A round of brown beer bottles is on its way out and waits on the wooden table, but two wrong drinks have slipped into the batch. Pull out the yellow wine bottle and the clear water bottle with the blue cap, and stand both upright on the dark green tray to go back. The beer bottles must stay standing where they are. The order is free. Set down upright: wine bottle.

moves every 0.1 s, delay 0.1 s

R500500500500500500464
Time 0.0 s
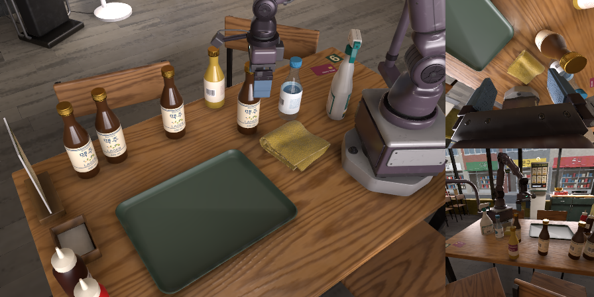C545 R527635438500600500499500600094e588544430

R502499503500501500500
R506498509500502500500
R514495519500506500500
R522493530500511500500
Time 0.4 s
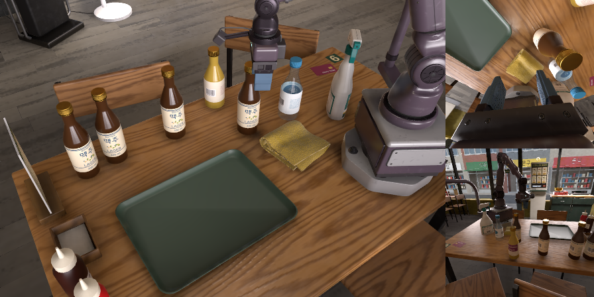C545 R529634441500600500501500600058e589544430

R527493537500515500500
R529495540500518500500
R530498541500519500500
R530501541500519500500
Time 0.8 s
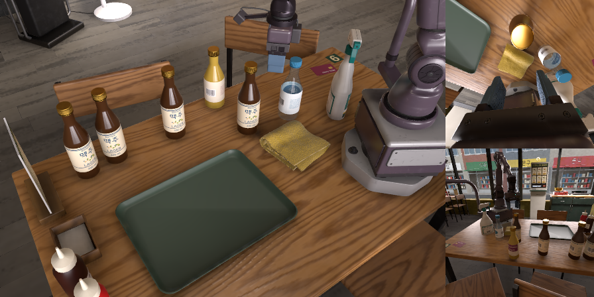C545 R541632457500600500524500597058e597541431

R530504540500517499500
R529506540500515499500
R524506533501511500500
R516505522
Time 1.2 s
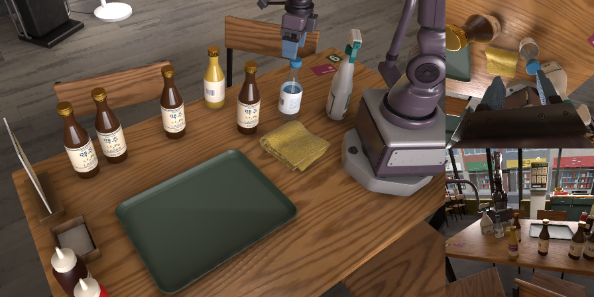C545 R553633473500600500547500588058e600541434

R508503511
R503501504500500499500
hold
R500499500500500500500
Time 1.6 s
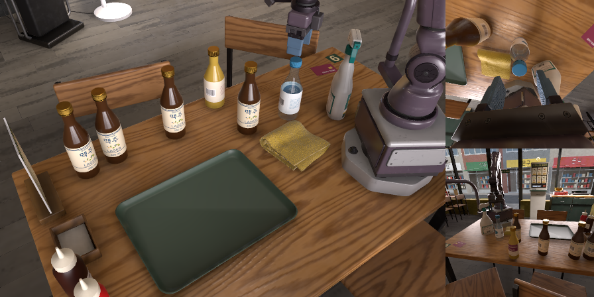C545 R557635478500600500549500587058e600541436

hold
R500500500
R500503500
R500507500
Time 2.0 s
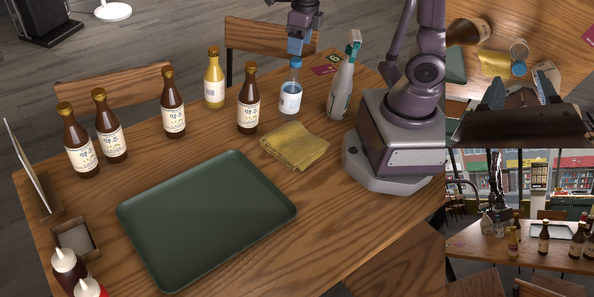C545 R557634478500600500549500587058e600541436

R500515500
R499524500
R500528500
R501528500
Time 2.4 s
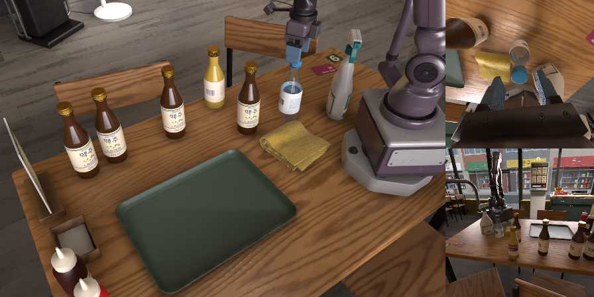C545 R557642478500600500549500587058e597542438

R500523500
R500515500
R500508500
hold
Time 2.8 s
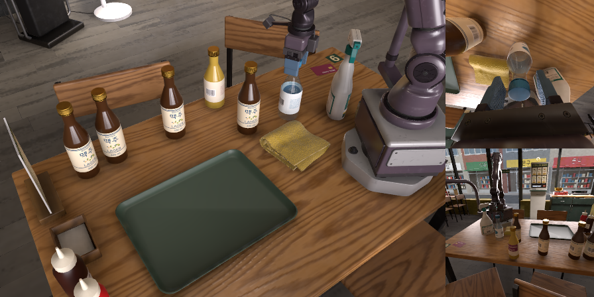C545 R557651478500600500549500587058e590545441

hold
R500500499500500500468
hold
R500500500
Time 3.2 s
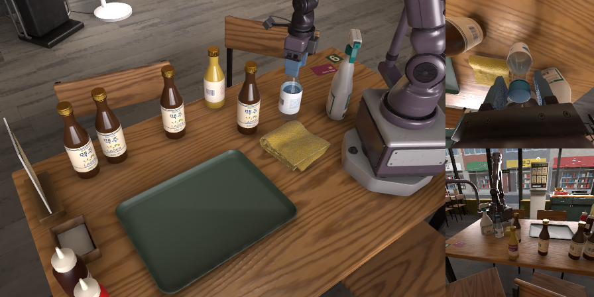C545 R557651477500600500549500587039e590545442

hold
hold
R500496500500500500493
R500490500
R499480500
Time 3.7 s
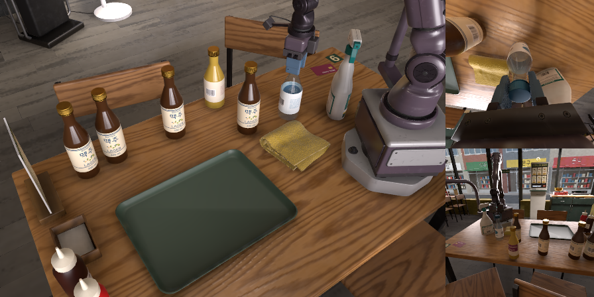C545 R557651477500600500549500587032e590545442

R499470501
R500468501
R500475501
R500486500
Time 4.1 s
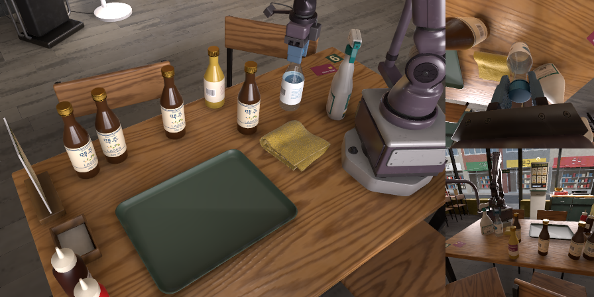C545 R557641478500600500549500587032e597542438

hold
hold
hold
hold
R498498495
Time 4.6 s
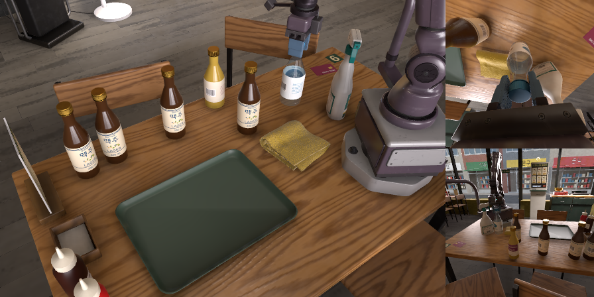C545 R557637478500600500549500587032e599542437

R496498489
R493498479
R489499470
R484499461
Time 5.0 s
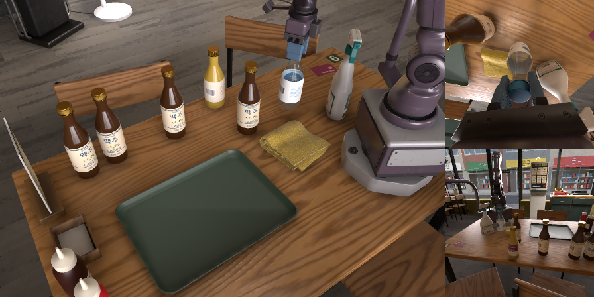C545 R554637471500600500549500587032e599541435

R479499454
R476499451
R474498451
R473498451
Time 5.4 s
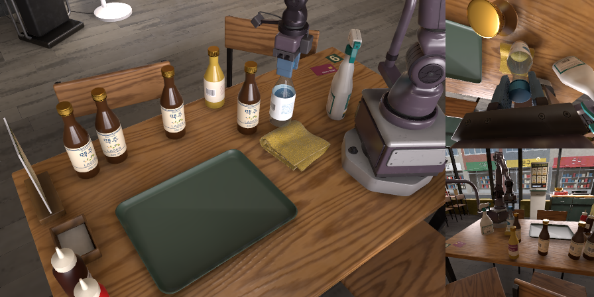C545 R545637452500600500549500587032e599541431

R472499451
R471499452
R471498452
R470498452
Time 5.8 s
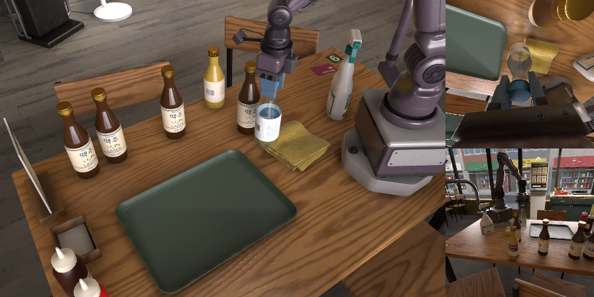C545 R533637431500600500549500587032e593542427

R470499452
R471501453
R472504455
R477512464
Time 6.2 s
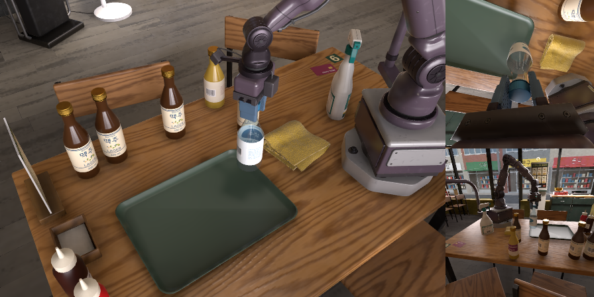C545 R520638411500600500549500587032e583547422

R484521474
R491523487
R496520495
R499514500
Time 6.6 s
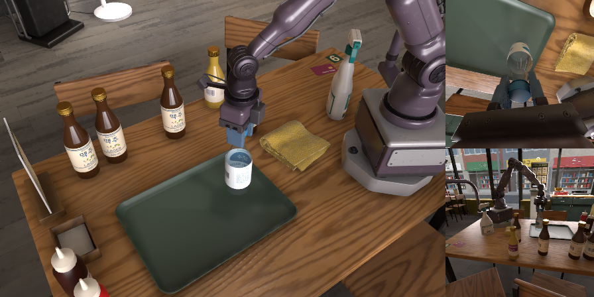C545 R513647402500600500549500587032e573553416

R501509501
R500504501
hold
hold
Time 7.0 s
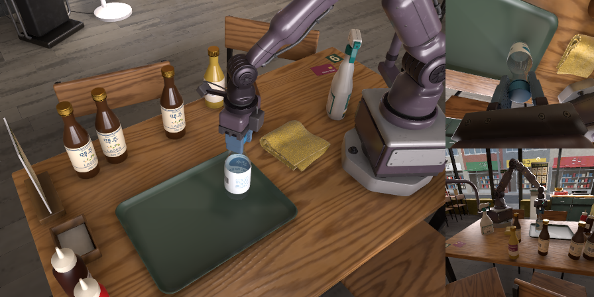C545 R513650402500600500549500587032e571555416

R500502501500500500526
hold
hold
hold
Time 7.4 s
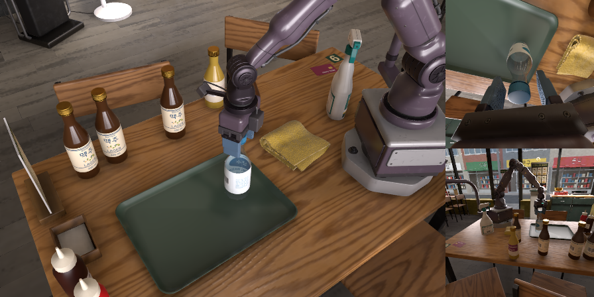C545 R513651402500600500549500587058e570555416

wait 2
R500493500
R500485500
R500475501
R499468504
